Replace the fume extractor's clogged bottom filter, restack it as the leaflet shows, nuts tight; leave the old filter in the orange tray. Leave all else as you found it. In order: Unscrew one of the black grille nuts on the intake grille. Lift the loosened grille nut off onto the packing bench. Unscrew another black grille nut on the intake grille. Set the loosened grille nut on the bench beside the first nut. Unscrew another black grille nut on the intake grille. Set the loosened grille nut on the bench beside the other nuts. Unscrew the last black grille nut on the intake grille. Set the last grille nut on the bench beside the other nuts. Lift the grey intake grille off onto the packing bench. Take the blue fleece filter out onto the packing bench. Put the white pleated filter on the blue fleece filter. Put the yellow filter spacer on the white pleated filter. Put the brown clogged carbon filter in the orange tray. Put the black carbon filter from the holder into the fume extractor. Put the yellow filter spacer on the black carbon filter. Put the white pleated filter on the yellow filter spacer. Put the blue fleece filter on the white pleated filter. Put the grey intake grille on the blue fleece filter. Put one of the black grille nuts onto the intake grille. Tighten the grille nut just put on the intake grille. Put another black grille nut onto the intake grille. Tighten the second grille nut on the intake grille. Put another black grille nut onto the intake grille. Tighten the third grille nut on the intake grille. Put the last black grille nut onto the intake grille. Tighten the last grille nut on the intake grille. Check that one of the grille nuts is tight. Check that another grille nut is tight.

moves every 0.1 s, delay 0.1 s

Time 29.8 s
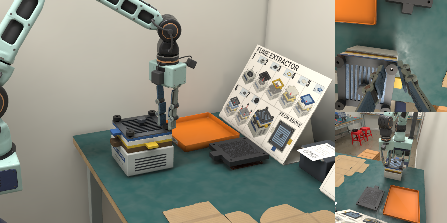C523 R500663619500600500576500435025e422554605

R500500500500445500500
R500500500500446500500
R500500499500446500500
R500500499500446500500
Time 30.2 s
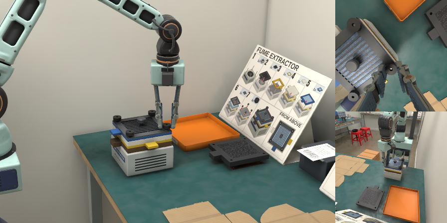C523 R500663619499600500599501511024e424553600

R500500499500446500500
R500500499501446500500
R500500499501444500500
R500500499500444499500
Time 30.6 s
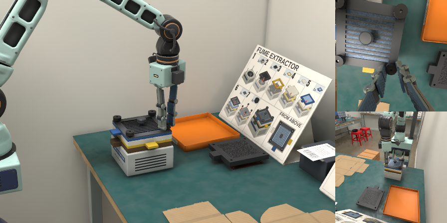C523 R500663619499600500560500580024e426552594

R500500499500445499500
R500500499500446500500
R501501499500445500500
R500501499500445500500
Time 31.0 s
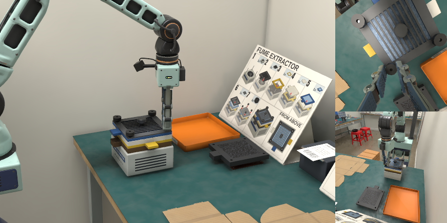C523 R500663619500600500479500598024e428551589

R500501499500446500500
R500501499500446500500
R500501499500445500500
R500501499500445500500
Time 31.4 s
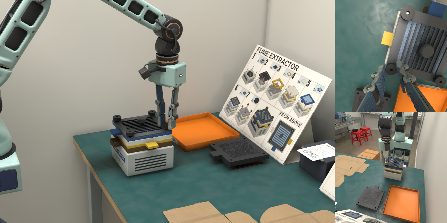C523 R500663619500600500414500550024e430552585

R500501499500444500500
R500501499500446500500
R500501499500445500500
R500501499499445500500
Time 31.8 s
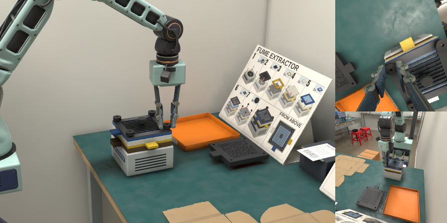C523 R500663620500600501405500470024e432552580

R500501499499445500500
R499502499500445500500
R499502499500445501500
R499502498500446501500
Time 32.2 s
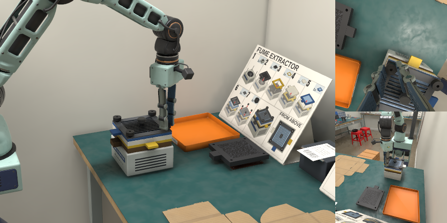C523 R500663620501600500460500408024e435553575

R499502498500449501500
R499502498500469501500
R499502498500489501500
hold
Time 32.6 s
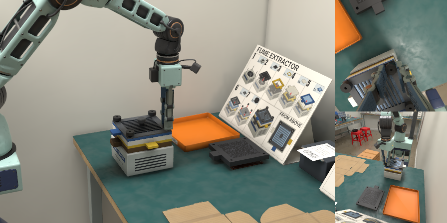C523 R500663620500600501527501404024e438555570

hold
R500500500500500500500
hold
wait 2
R500501499500525500511
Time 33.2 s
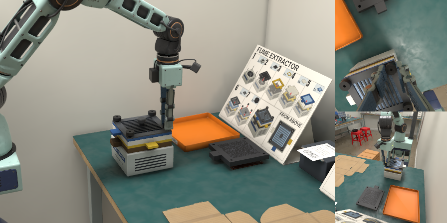C523 R500663620500600501529501404024e438555570

R499501498499548500500
R499501498499555500500
R500500500500555500500
R500500501500556500500
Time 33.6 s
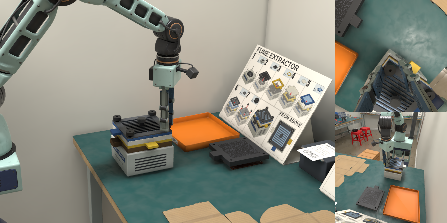C523 R500663619500600500463500407036e436554574

R500500501500554500500
R500500501500555500500
R500499500500555500500
R500499500499554500500
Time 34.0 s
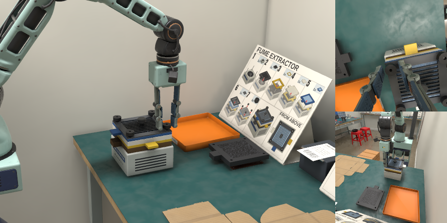C523 R500663619500600501406500465035e433553579

R500500500499555500500
R500500500500555500500
R500500500500554500500
R500500500500554500500
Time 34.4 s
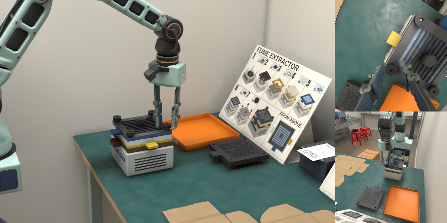C523 R500663619500600500411500546035e430552584

R500500501500555500500
R500500500500555500500
R501500500500554500500
R500500500500555500500
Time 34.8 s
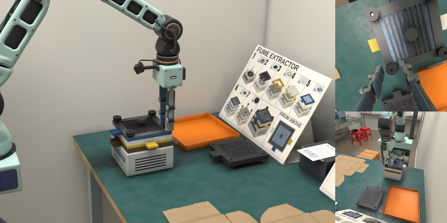C523 R500663619500600500475500597035e428552589

R500499500500547500481
R500499500500508500500
R500500500500467500500
R500501499500448500500
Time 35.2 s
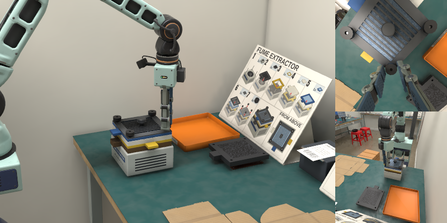C523 R500663619500600500511500599026e427552592

R500501499500444500500
R500501499500445500500
R500501499500445500500
R500501499500445500500
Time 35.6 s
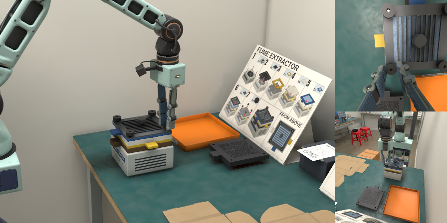C523 R500663620500600501434499575025e429552587

R500501499500444500500
R500501499500446500500
R500501499500445500500
R500501499500445500500
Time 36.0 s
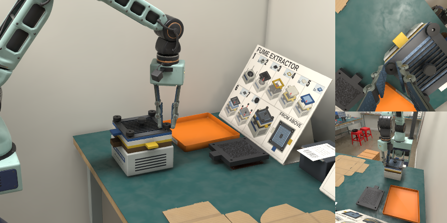C523 R500663620500600500400500500025e431552582

R500501499500445500500
R500501498500445500500
R500501498500445500500
R500501498500445500500
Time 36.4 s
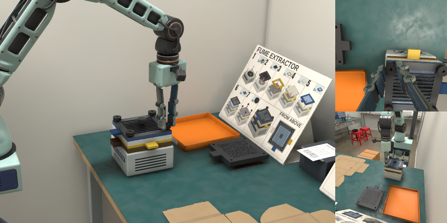C523 R500663620500600500433500425025e434553578

R500500498500446500500
R500500498500445500500
R500500498500449500500
R500500498500468501500
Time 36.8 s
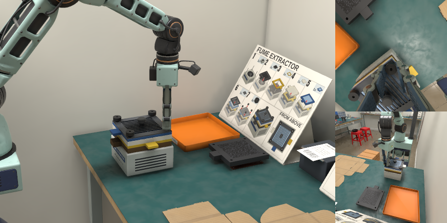C523 R500663620500600500509500400025e436554572

R500500498500488501500
hold
hold
R500494498
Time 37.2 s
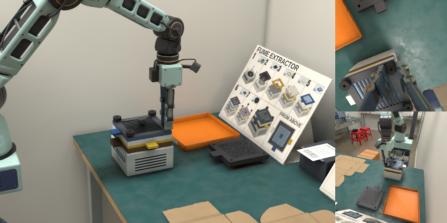C523 R500662620500600500529500404025e438555570

R501489499500503500500
R509485504500510500500
R521485512501519499500
R534497518500533498500
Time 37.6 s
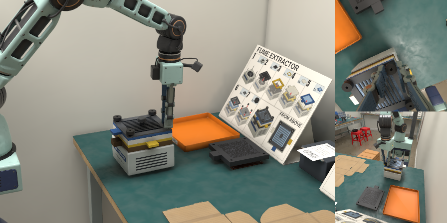C523 R501661621498600500519500402025e438556571

R538511521500544498500
R530521518500548498500
R523541514500549496500
R514562508500549497500
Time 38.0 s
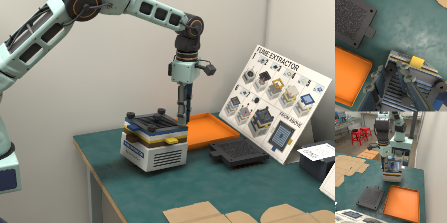C523 R514664627499600499456498410025e447565581

R504503502500501500500
hold
hold
hold
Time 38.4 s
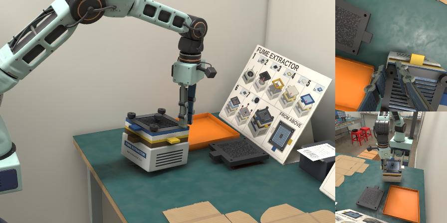C523 R514665627496600497452495412023e448567583

hold
R504503503
R503502502
hold
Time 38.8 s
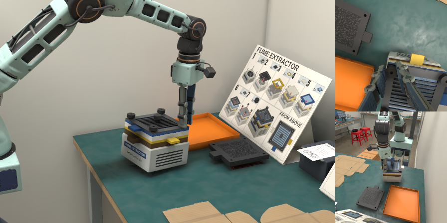C523 R514665627497600497452496412023e448566583

R502501502
R502501502
R502495502
hold
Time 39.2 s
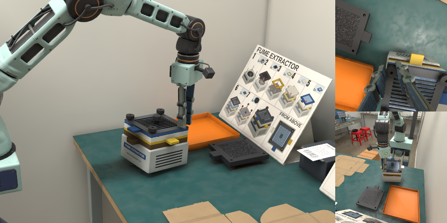C523 R513665626497600498452497412023e447565582

hold
hold
R500494500500500500500
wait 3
R499493500
hold
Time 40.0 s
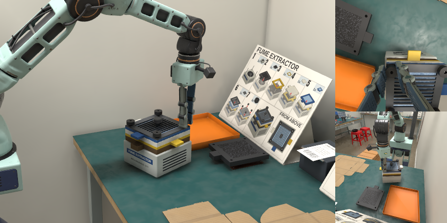C523 R514664627498600499452498412023e447565582

hold
R500494499
R500494499500500500523
R500500499
hold
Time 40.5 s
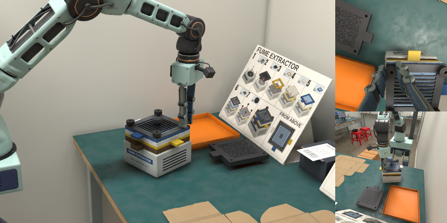C523 R515664627499600499452498412025e446564582

hold
hold
R499499500
R499497501
